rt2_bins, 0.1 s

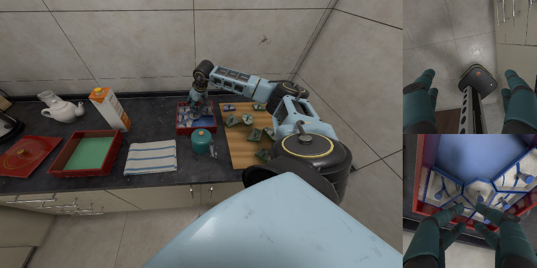R 564 -393 832, 31 -4 -95, 12 99 0, 17, tips 19 -17 131, 19 16 131, -19 15 130, -19 -15 130. L 289 407 940, 0 0 -100, 67 -74 0, 112, tips 19 66 131, 19 -66 131, -19 -66 131, -19 66 131. Base. Head -40 52. Camera 110 -48 1300, 47 -40 -78, -64 -77 0

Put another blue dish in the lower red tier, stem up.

0 121 109 127 129 137 128 216 128 128 128 128 128 128 128 128 128 128 128 128 128 128 128 128 128 128 0 128 128 128 128 128 128 128 128 128 128 128 128 128 128 128 128 128
